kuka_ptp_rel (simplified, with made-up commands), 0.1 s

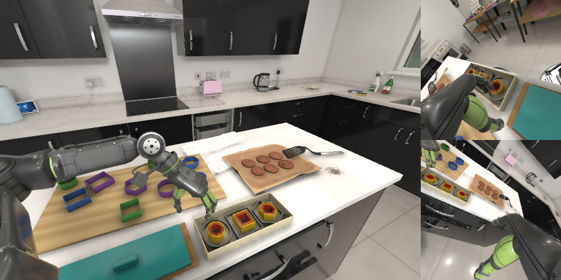R joints 84 55 -41 106 -88 96 -170, 448 -231 1198, 0 0 -100, 76 65 0, 96, tips 15 -12 123, 21 106 124, 4 106 125, -13 107 122, -28 104 102. L joints 105 82 -100 118 115 -62 -37, 378 271 1032, -1 0 -100, -37 93 0, 68, tips 15 -5 124, 24 -88 125, 7 -89 125, -10 -41 63, -22 -40 58. Torso joints 440. Base. Camera 101 47 1439, 76 46 -46, 52 -86 0

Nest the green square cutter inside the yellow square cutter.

R: PTP_REL {A1 -0.01, A2 -0.03, A3 -0.02, A4 -0.08, A5 -0.03, A6 -0.01, A7 -0.06}
L: PTP_REL {A1 -0.25, A2 3.94, A3 0.81, A4 -0.30, A5 -0.59, A6 -0.96, A7 0.18}
L: GRIP(69.0)
L: SET_ring({ring_x 0.0, ring_y 0.1, ring_z 1.4})
L: SET_little({little_x 1.1, little_y 0.7, little_z 1.3})
